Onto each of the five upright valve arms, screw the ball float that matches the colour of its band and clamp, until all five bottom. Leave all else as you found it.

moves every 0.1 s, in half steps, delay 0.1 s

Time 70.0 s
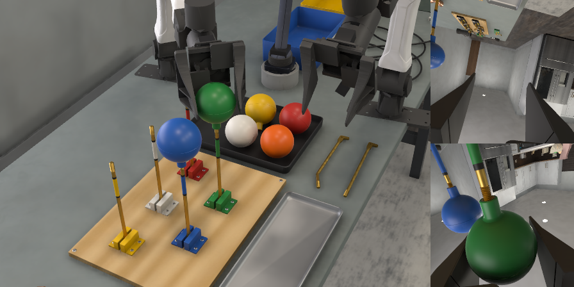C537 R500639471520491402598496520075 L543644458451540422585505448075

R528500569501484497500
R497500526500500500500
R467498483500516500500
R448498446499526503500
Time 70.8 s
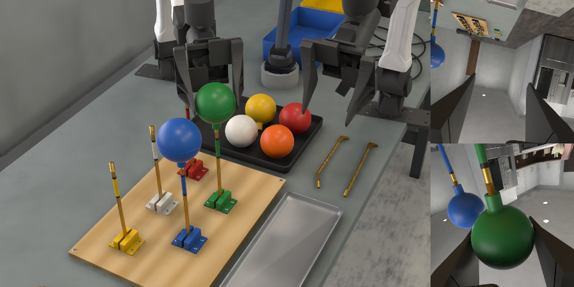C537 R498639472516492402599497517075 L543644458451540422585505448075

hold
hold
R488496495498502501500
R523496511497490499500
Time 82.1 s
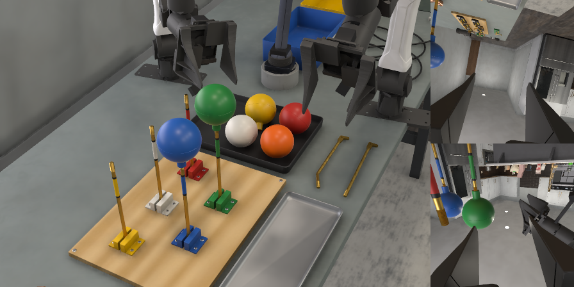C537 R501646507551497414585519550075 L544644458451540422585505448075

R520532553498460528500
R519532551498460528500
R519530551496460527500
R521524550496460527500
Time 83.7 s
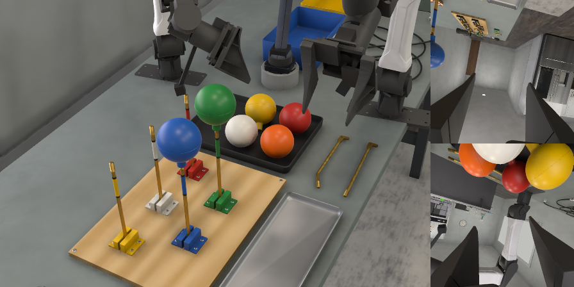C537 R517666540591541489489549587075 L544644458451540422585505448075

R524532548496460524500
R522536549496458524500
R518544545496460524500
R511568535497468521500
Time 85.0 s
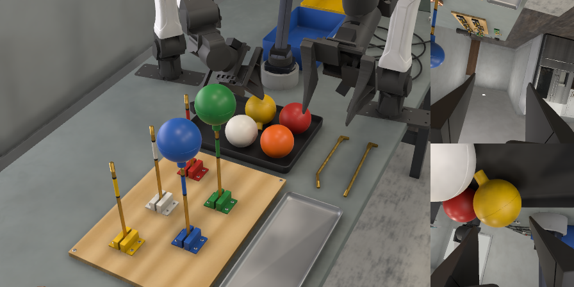C537 R523687553578559519449543574075 L544644458451540422586505448075

R521534507504500503500
R522534504
R518536500
R514540497
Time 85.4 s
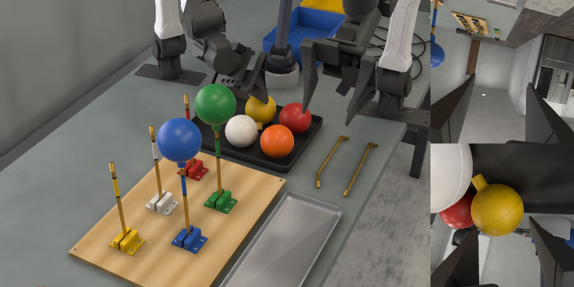C537 R526691553578559519449543574075 L544644458451540422586505448075

R508542498
R506538499
R504532500
R501530502
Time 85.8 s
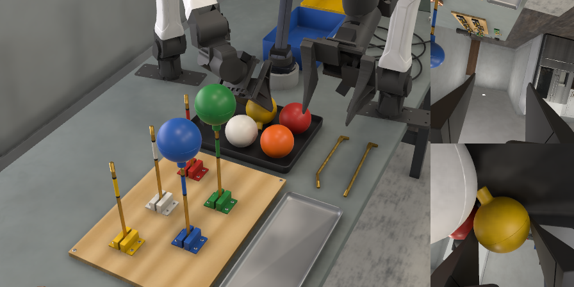C537 R529695551578559519449544574075 L544644458451540422586505448075

hold
hold
hold
R498514505504500503492
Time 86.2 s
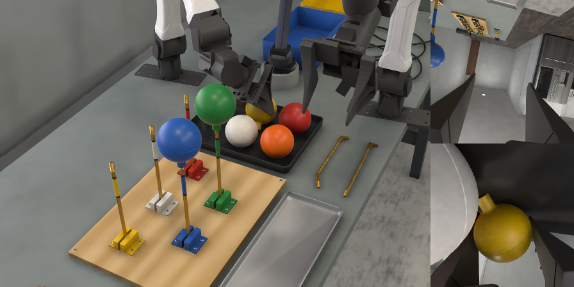C537 R529697551578559519449544574075 L544644458451540422586505448075

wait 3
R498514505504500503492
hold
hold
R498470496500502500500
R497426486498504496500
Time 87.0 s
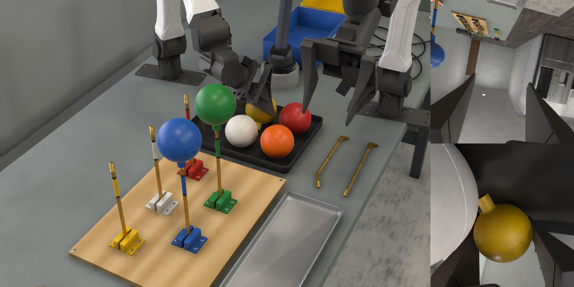C537 R529697551578559519449544574074 L544644458451540422586505448075

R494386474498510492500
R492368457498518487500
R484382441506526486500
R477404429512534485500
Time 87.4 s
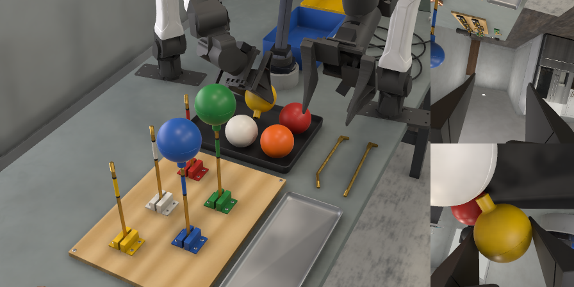C537 R528685548580557516453544577075 L544644458451540422586505448075

R469416421516536483500
R463420418515538481500
R457420419516536478500
R452422423516536478492
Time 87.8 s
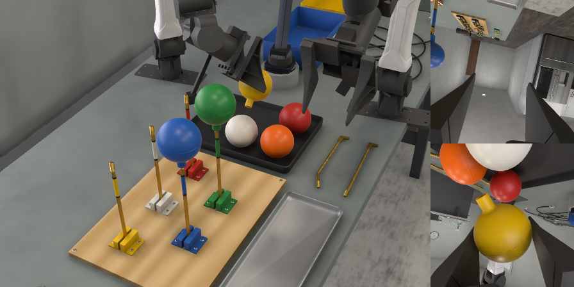C537 R522670535587549502474542587074 L544644458451540422586505448075

R449418425516536478500
R443416428515536477500
R438412430512534476500
R429412435512534476500
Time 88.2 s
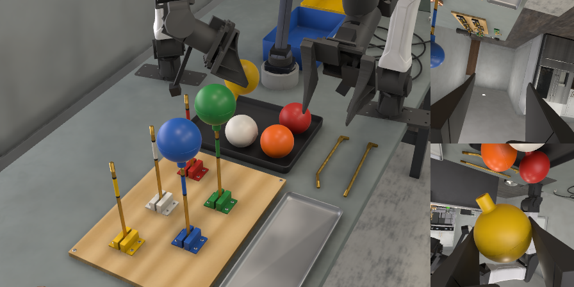C537 R513657523591539487499535594074 L544644458451540422586505448075

R423408440512532476500
R415406447513532473500
R410402454512530474500
R404404461512528474500
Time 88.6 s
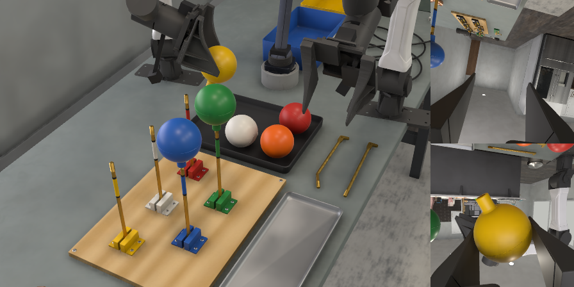C537 R500643513591529471522525594074 L544644458451540422586505448075

R401404463512528474500
R399412459512530476500
R404434439516532478500
R411460417516536483500
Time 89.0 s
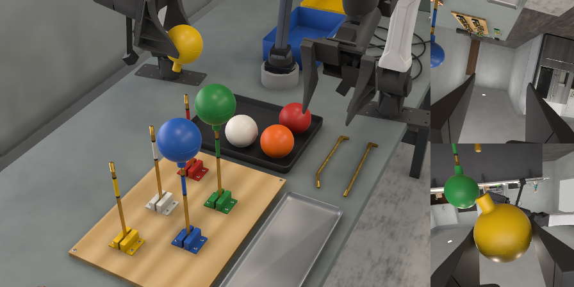C537 R483627507588518456542513590074 L544644458451540422586505448075

R422486398519536484500
R430504387519538484500
R434510383518538482500
R434512383514538479500
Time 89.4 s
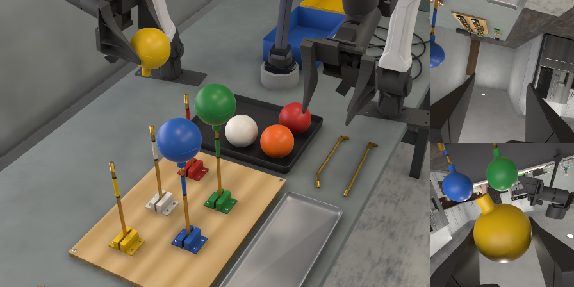C537 R469624492579516441560499580074 L544644458451539422586505448075

R433512386512538479500
R434514387510538475500
R438520390509536473500
R446528393506532472500
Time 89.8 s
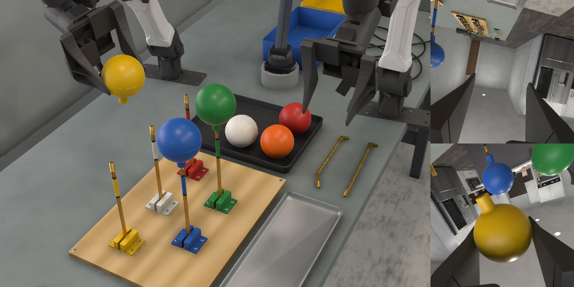C537 R459626474566512426575484564074 L544644458451539422586505448075

R470538405504524476500
R492548421503516483500
R503548443504510489500
R514542461502504495500
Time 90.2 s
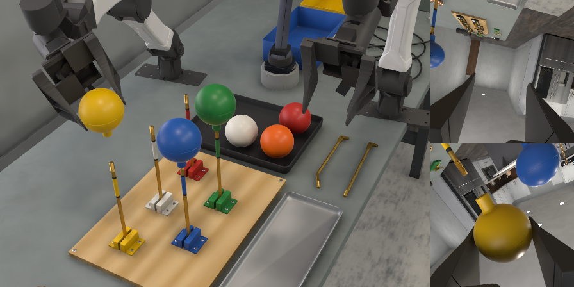C537 R453633458555506417581471551074 L544644458451539422586505448075

R516528478501500497500
R512514487
hold
hold
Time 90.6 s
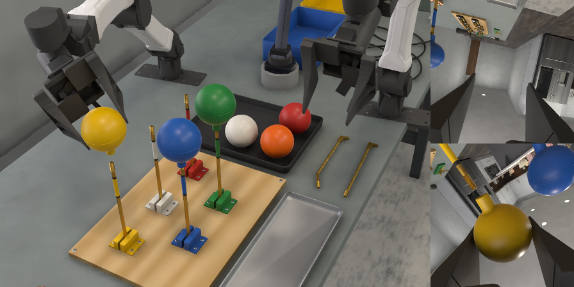C537 R454637454554506416581469550074 L544644458451539422586505448075

R505490497487500505500
R506472499476500510500
R509474500474498511500
R510480502479498508500
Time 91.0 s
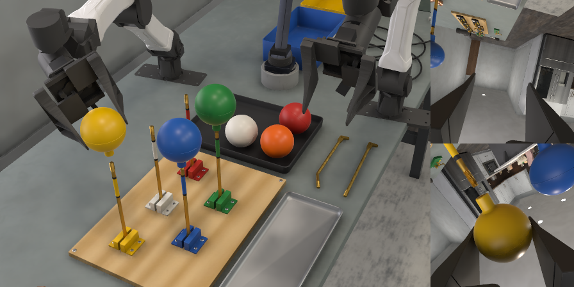C537 R454637453554502416582474551074 L544644458451539422586505448075

R509476504483498506500
hold
hold
hold
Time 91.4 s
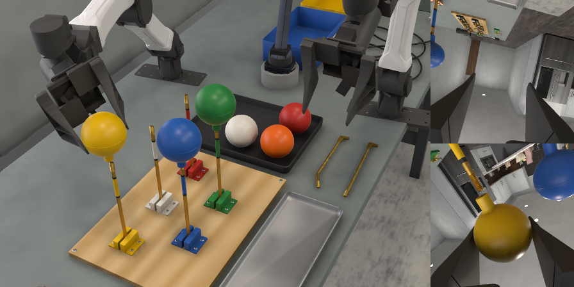C537 R454638452554499416582478553074 L544644458451539422586505448075

R505488502495494503500
R503506496497490504500
R504508494499490503500
R503506492
hold
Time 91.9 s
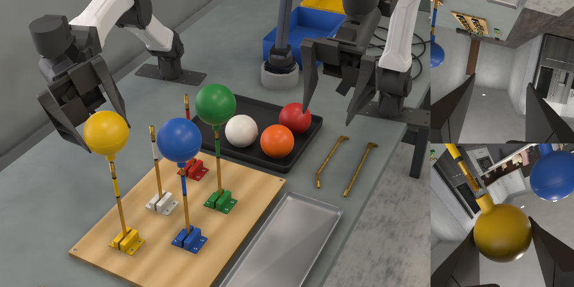C537 R454638452557499418580480556074 L544644458451539422586505448075

hold
R496512496500502500500
R495508498
R495504503498502501500
R498500505498502501500
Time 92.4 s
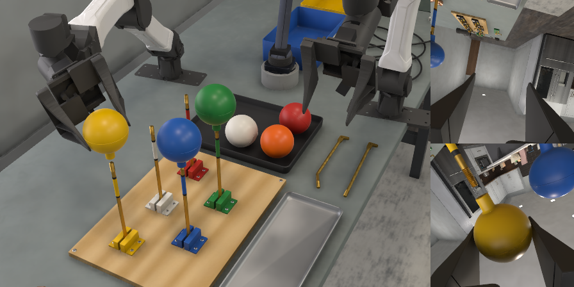C537 R454637452557498418580480556074 L544644458451539422586505448075

R499496507
R498488510
R498490510496502500500
R500500509500500500500
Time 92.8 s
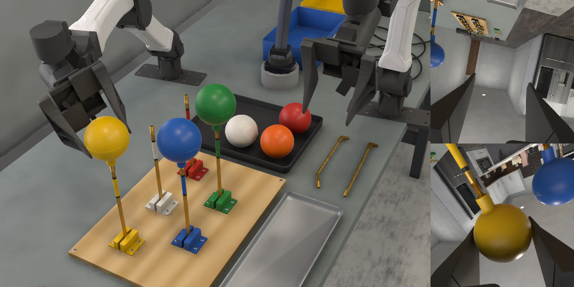C537 R454640452556499417581480555074 L544644458451539422586505448075

R500502509
hold
hold
R504504507504510498500
R507506505505522497500
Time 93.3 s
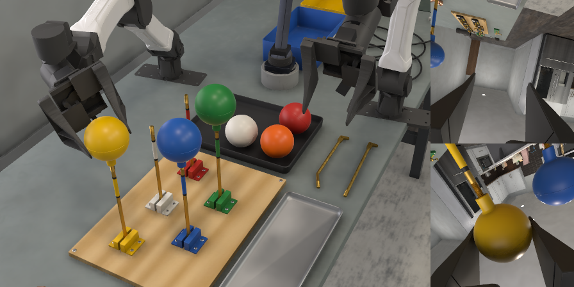C537 R454640452556498417581480555074 L544644458451539422586505448075

R500502504504534496500
R498494505500536496500
R493486504496536497500
R491476500493532499500
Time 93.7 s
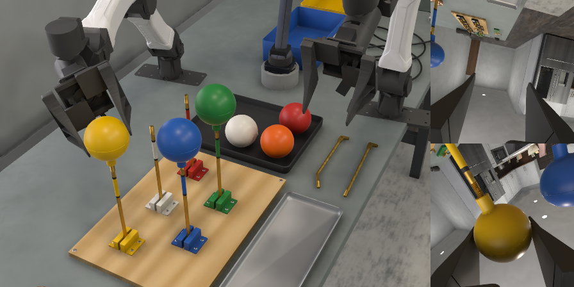C537 R454640451541497409589478541074 L544644458451539422586505448075

R492460502488524499500
R493446504483518502500
R496444504
hold
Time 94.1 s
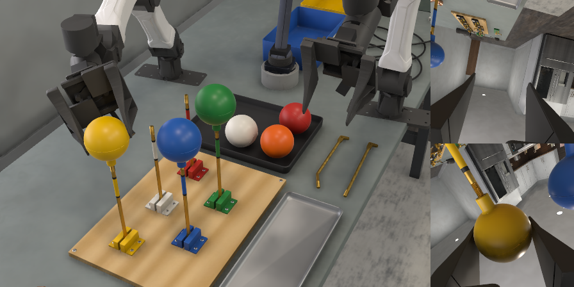C537 R454639451528496404593477528074 L544644458451539422586505448075

hold
R486474503492506502510
R479500497497508504500
R486510485498510510500
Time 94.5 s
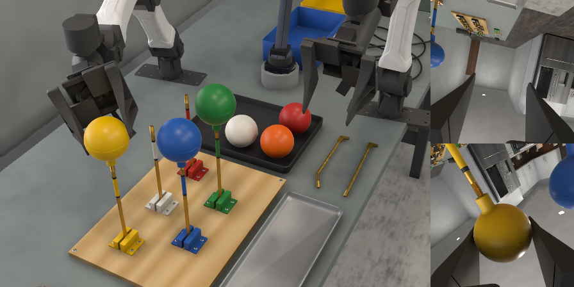C537 R453639451527496404594477527075 L544644458451539422586505448075

R490516471497516517500
R486516460494522523500
R483512457491526527500
R482502473489526528500
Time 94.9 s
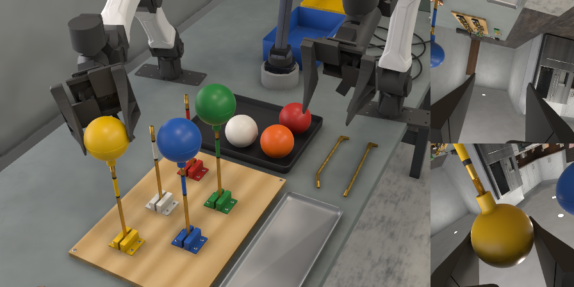C537 R454639448522494403597487522075 L544644458451539422586505448075

R483492493490522525500
R487494500493516517500
hold
R488498504500508504500
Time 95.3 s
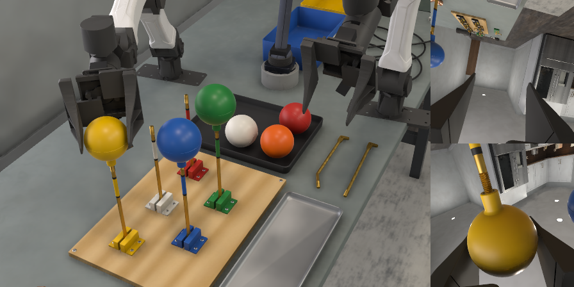C537 R453637446513491401599499513075 L544644458451539422586505448075

hold
hold
R508498507501498502500
R529504517502490499500
R541506546502482499500
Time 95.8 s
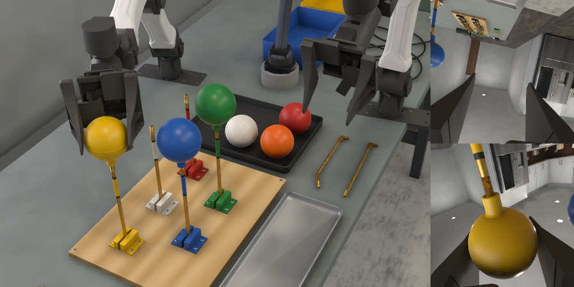C537 R454638446514492401599500514075 L544644458451539422586505448075

R546500573502480499500
R524500566502488499500
R499500534500498500500
R470498481499512503500
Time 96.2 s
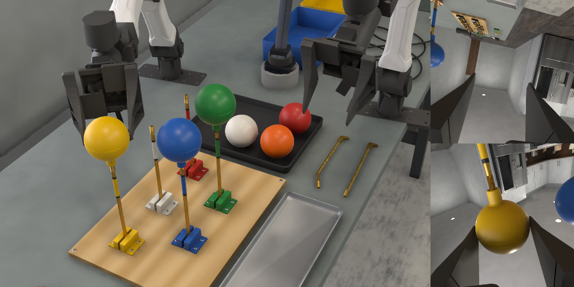C537 R454639454515492402599500515075 L544644458451539422586505448075

R444496443499522503500
R451494421
R463496427496514502500
R495494471498502501500
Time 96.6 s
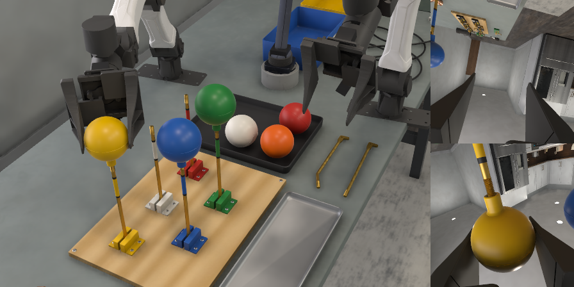C537 R453639446513492401599500513075 L544644458451539422586505448075

R527496518499490498500
R548498559501482497500
R548498586501480497500
R525498572502488499500
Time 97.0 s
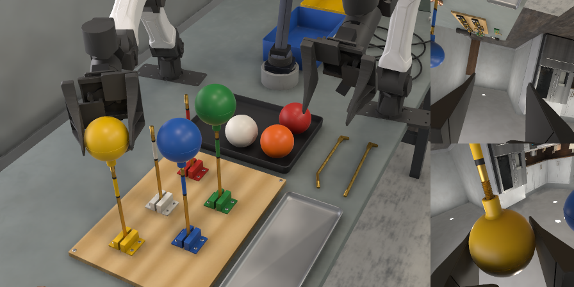C537 R454639448516492402599500516075 L544644458451539422586505448075

R499496538500500500500
R470496484498512501500
R443494446499522503500
R451492421
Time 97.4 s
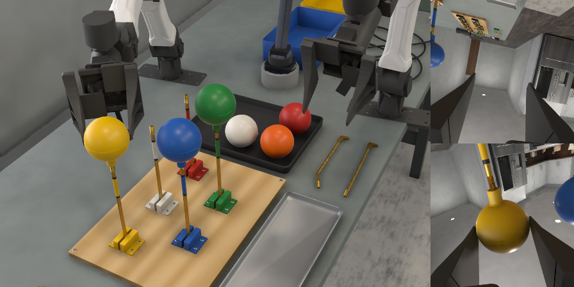C537 R453639453514493401599500514075 L544644458451539422586505448075

R465494426496516502500
R495494469497504499500
R529494517499492498500
R549494558499482498500
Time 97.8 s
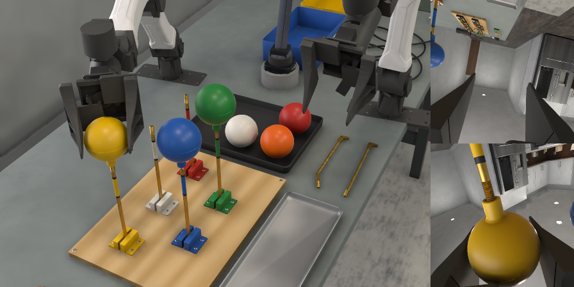C537 R453639444514492401599500514075 L544644458451539422586505448075

R548496586501480497500
R524496571502488499500
R499494534500500500500
R468494480498512501500
